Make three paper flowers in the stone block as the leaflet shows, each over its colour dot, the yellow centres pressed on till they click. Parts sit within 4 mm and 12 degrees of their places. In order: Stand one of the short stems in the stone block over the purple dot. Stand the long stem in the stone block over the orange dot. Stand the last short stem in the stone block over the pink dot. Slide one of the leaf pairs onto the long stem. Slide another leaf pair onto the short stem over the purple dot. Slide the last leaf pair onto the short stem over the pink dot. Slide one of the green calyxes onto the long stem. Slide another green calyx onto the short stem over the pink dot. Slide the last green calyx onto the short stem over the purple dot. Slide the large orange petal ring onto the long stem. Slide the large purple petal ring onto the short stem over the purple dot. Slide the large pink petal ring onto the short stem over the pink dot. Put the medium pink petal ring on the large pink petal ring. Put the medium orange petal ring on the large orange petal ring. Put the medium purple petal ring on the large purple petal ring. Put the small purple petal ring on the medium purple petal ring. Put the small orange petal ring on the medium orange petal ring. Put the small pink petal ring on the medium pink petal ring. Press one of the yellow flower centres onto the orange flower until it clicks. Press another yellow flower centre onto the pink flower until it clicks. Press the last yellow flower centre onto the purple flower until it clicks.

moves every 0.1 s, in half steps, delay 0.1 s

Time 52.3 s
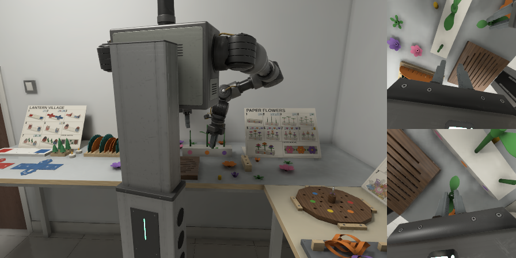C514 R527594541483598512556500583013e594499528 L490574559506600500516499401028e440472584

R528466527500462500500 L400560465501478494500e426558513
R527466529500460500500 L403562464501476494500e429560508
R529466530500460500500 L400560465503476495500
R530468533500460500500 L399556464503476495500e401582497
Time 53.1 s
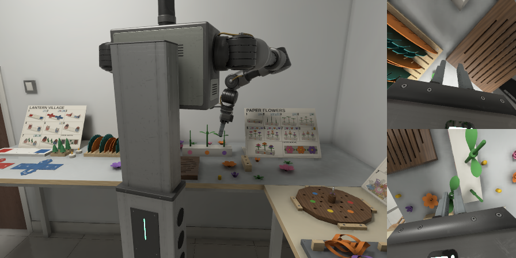C514 R538581553479598501505500600013e599484526 L450595546513599506546499411028e403499584

R528472532500460500500 L385504488503478495500e300524411
R526472531500464500500 L396510494505480496500e311518392
R524476527500468500500 L418520500505482496500e352508396
R520482522500476500500 L448528503504486497500
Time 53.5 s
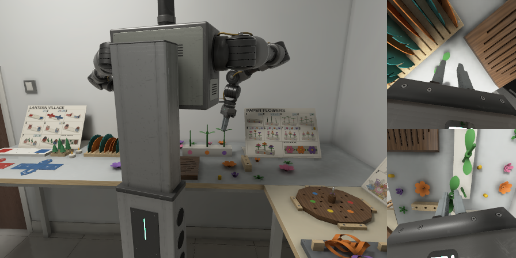C514 R543576560480598496478500598013e598478527 L427597543515598510559499419028e366504568

R515488515500482500500 L476528505501492498500
R510494510500488500500 L494522506501496498500
R508496507500492500500
R504498505 L500504500
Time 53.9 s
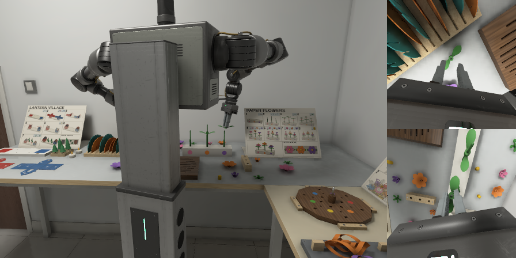C514 R546573563480598493465500594013e596474528 L420602544516598513564500423028e354506558

hold
hold
hold
hold
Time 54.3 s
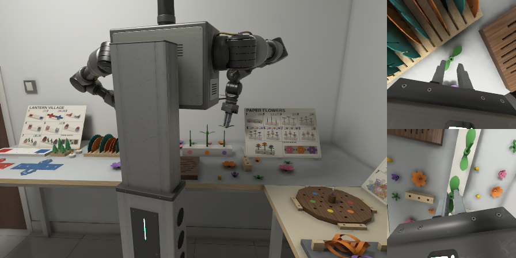C514 R547572564481598493464500593013e596474528 L420602544516598513564500423028e353506557

hold
R500498500
hold
hold
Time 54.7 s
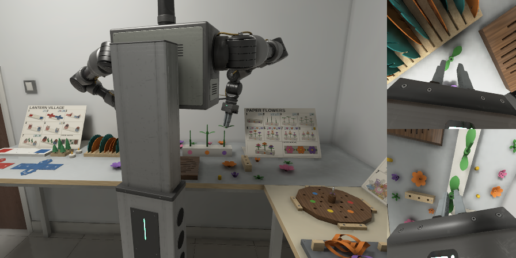C514 R547572564481598493464500593013e596474528 L420602544516598513564500423028e353506557

hold
R493504512500498500500 L503514502
R486510522 L505528503
R486518522 L506544506
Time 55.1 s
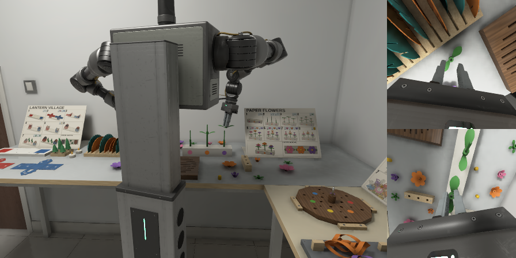C514 R546573565481598492463500593013e595474528 L421604544516598513564500423028e354507557

R492522514501500498500 L505550507
R497524505 L504544505
R500526500 L505530503
R501534498 L504516500
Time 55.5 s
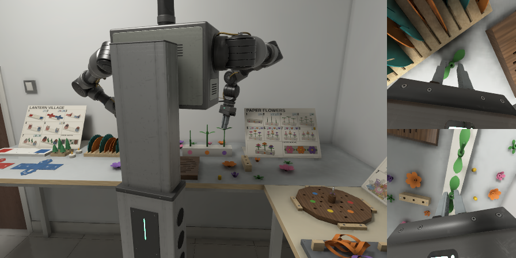C514 R544577567481598492463500593013e592477531 L421613545516598513564500423028e355512557

R500546500 L503508502500500500481
R500556500 L500504500
R499558502e486534508
R500546500
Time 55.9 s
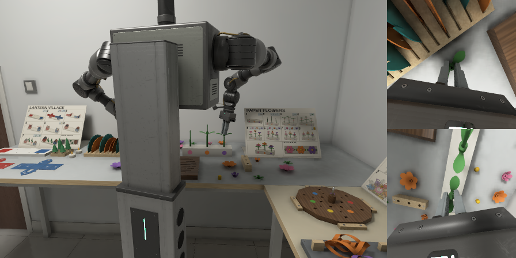C514 R544586567481598492463500593013e590483532 L422615546516598513564500423014e356514557

R500526500
R500510500 L500500500500500500495
R501504498
hold
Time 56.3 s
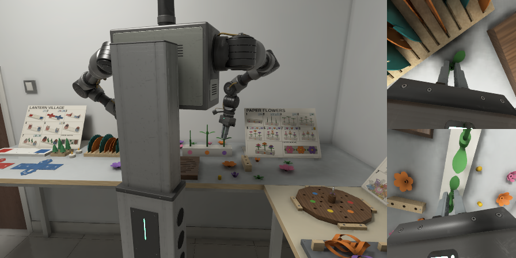C514 R544592567481598493463500593013e589487533 L422615546516598513564500423013e356514557

hold
hold
R500500500500500500515
hold
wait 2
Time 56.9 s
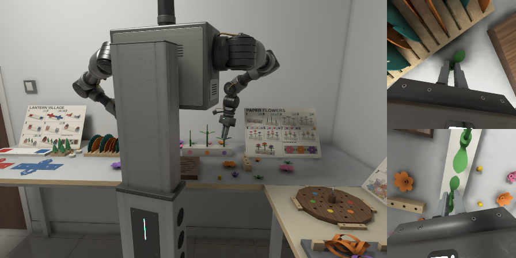C514 R544592567481598493463500593015e589487533 L422615546516598513564500423013e356514557

hold
hold
R500490500 L497492498
R500472500 L494478494
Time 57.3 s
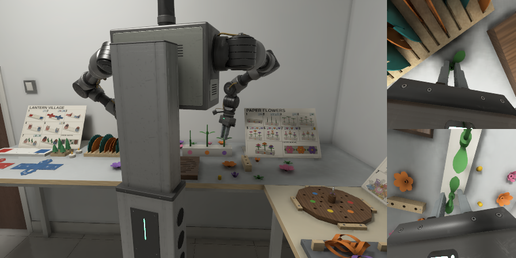C514 R544592567481598493463500593028e589487533 L422614546516598513564500423013e356514557

R500450500500500500530 L500456496500502500500
R499430497 L518436496500506500500
R500430484 L543428501500508500500e555466561
R504444461 L569428509499510502500
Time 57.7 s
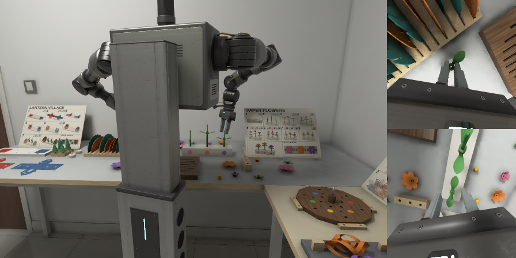C514 R544581567481598493463500593054e591481532 L423605545517598513562499422013e356510558

R509466431 L586434514499512502500
R513484404500498496500 L599440516501514503500
R514500386501498494500e546490464 L601446513501514503500
R516508378502496492500 L604448510501512503500
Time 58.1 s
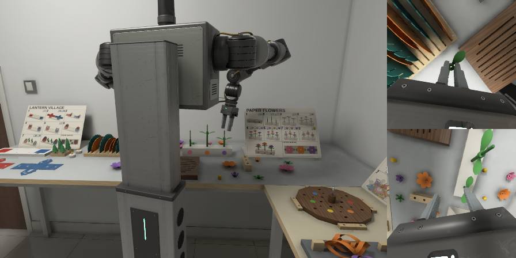C514 R546575553483598493463500593058e599476526 L440592547518598511556499417013e378503576

R521518381502496492500 L603450509499512502500
R528528385502498492500 L604452515500512500500
R537536390502498492500 L604458524500512500500e604444515
R544542394501498494500 L602462534500512500500e582444509
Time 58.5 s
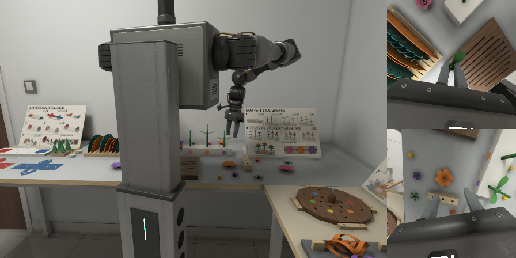C514 R550579529489599495461500592058e607477519 L460583550518598510549500413013e408492586

R548546398503496495500e550550443 L600466547500514500500
R554550404504498493500e555564430 L595468556500514500500
R559552407502498492500e556578412 L588474561500512500500
R563554409502498492500e556576396 L580476561501510498500
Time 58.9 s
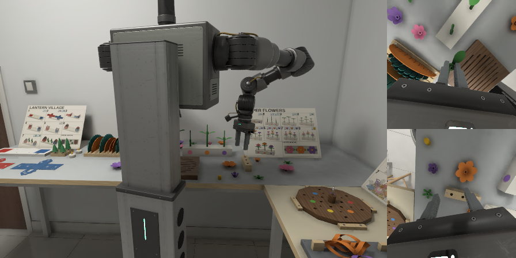C514 R560588510493600497460500591058e617487508 L480576560518598508541500409013e422483587

R561552415502496492500 L569480557501508498500
R558550420504496493500 L554484546
R548544435504498493500 L538490535
R535536453e522530420 L522494522
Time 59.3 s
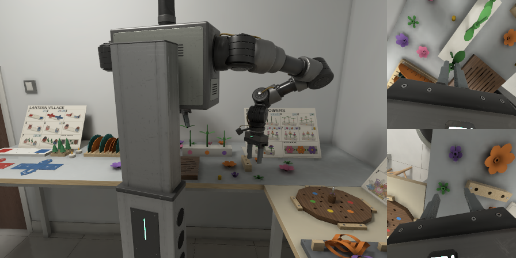C514 R572599493498600499457500591058e627499488 L493573570519598507536500407013e428479586

R522526473502500497500e511526444 L513496514
R511516488e505518466 L507498508
R502508497
L501500503
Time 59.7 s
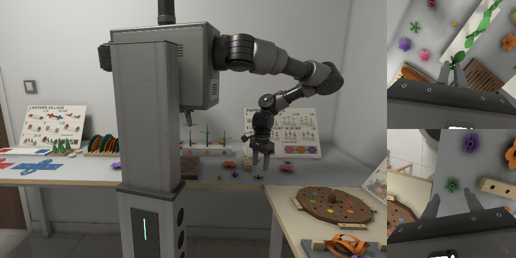C514 R576603488500600500457500590058e630504476 L495572572519598508536500407013e430479586

hold
R500500500
hold
hold
hold
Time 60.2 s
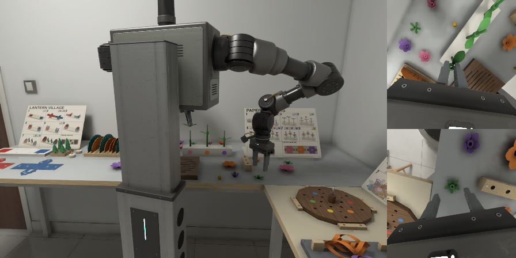C514 R576604488500600500457500590058e630505475 L496572573519598508536500407013e430479586

R500512500 L502508492
R500528500 L506516485498500499500
R500544500 L505522487
R500550500500502500500 L503522495
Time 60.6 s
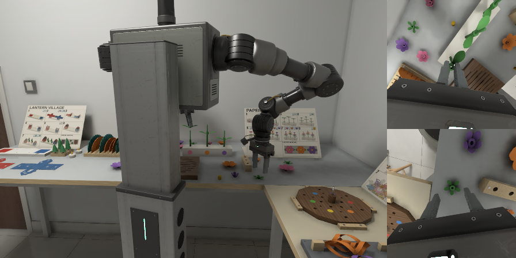C514 R576607488500600500458500591058e630506475 L496574571519598507537500407013e431480586

R500544500 L501522498
R498532499 L500524500
R498518499500500500500 L498536499
R500510500 L498550499
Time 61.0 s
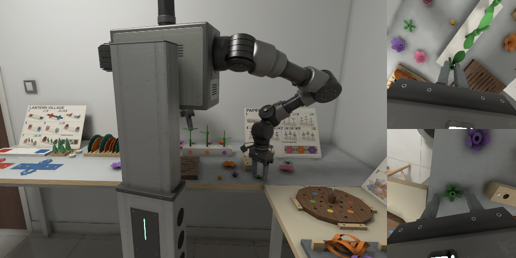C514 R576615488500600500458500591058e628511474 L497579571519598507537499407013e432484586

L500556500
R500500500500500500482 L500554500e507536495
L500540500
L500524500
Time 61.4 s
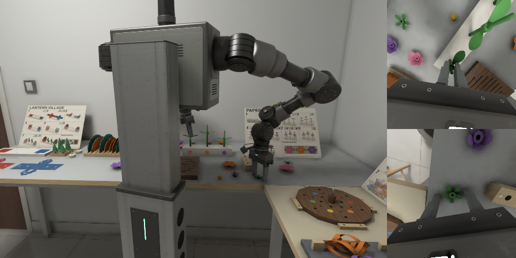C514 R576616488500600500458500591057e628512474 L496589571519598507536499407013e432492585

L498510499
hold
hold
hold
hold
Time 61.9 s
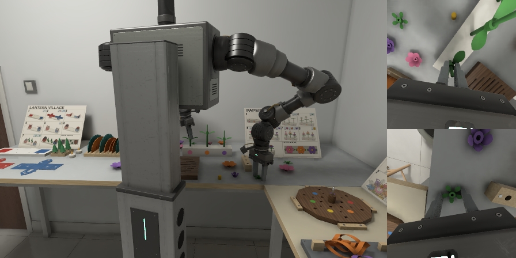C514 R576616488500600500458500591044e628512474 L496591571519598507536499407013e432494585

hold
L500500500500500500515
hold
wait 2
R499492502 L500490500
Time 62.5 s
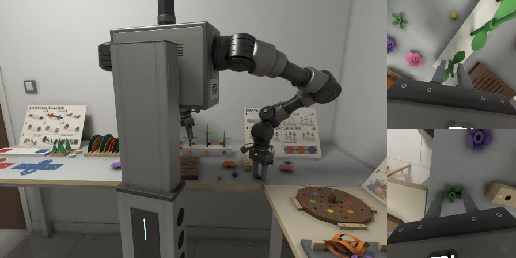C514 R576616488500600500458500591044e628512474 L496592571519598507536499407028e432494585

R497476501 L500474500
R483460509 L500452500500500500530
R464450523 L498434499
R443446541e465486607 L500430509500498500500
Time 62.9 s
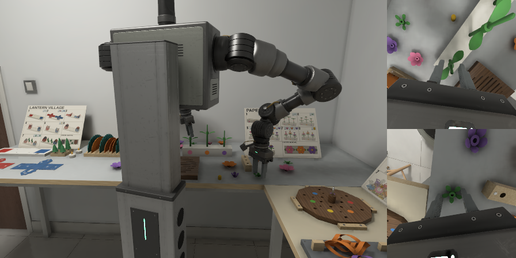C514 R575612489500600500458500591044e628510475 L496587571519598507537499407042e432490585

R428442554e445482639 L500440528499492502500
R421442563498502499500 L503462557498482503500
R419442567498504499500 L502486586498474503500
R422444569498506499500 L501506604498468503500e502498501
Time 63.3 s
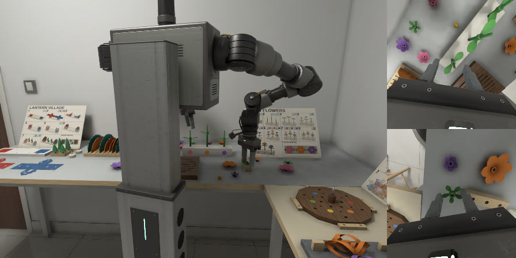C514 R562601498500600500459500591044e619507499 L497575576518598508542499409058e431482586

R423442572500506500500 L497522608498464503500e507510499
R426442575500508500500e416430600 L494532609498462503500e519520499
R431444578500506500500e417416586 L495542607498462503500
R435442583500506500500e423416567 L498552602498462503500
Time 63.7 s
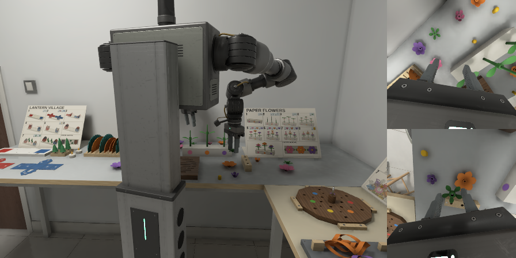C514 R547589512500600500463500593044e602497522 L496579596513599509562499421058e432483586

R439444585499506502500 L502568591498462503500
R442444587499506502500 L507576573498466503500
R446446589500506500500 L508580551501468503500
R447446590500506500500 L508572530501476503500
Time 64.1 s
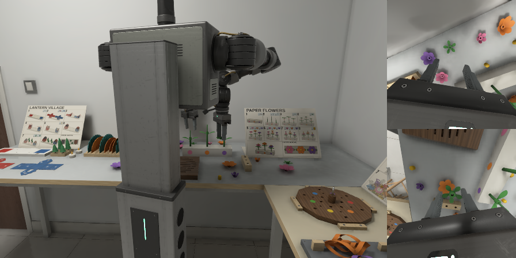C514 R535578529500600499466501594044e589483533 L496591615509599509579499439058e442493583

R448450592500506500500 L503558515502486501500
R451456596500506500500 L502538508500494500500
R453464595502506501500 L501522503
R461474586e449476517 L502512501
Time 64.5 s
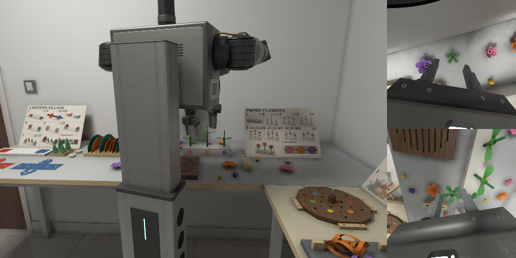C514 R525568548500600499470501596044e579474538 L497602619506599510586499449058e451504578

R472484571502504501500
R482492552 L501502498
R488498534
R493500521
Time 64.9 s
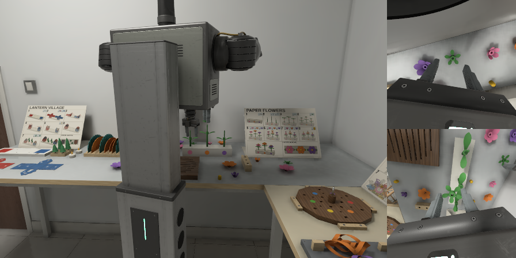C514 R519565562500600499473501596044e570471541 L497604619507599510586499449058e451505578

R496502511
hold
hold
hold
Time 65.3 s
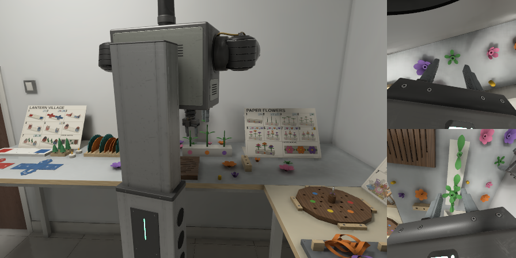C514 R517565565500600500473500596044e568472541 L498604619506599510586499449058e451505578

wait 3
R510504510 L502512501
R520508518 L503528504
R522514517 L503546504502500501500
R516520512 L504552505
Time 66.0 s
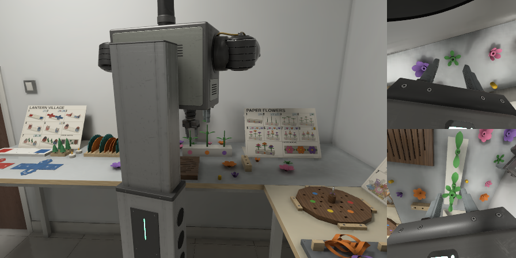C514 R520566567500600499473500596044e568472541 L498607620506599510586499449058e453507576

R508522507 L505544503
R502522501 L503530502
R498526499 L503516504
R498532499 L500510500
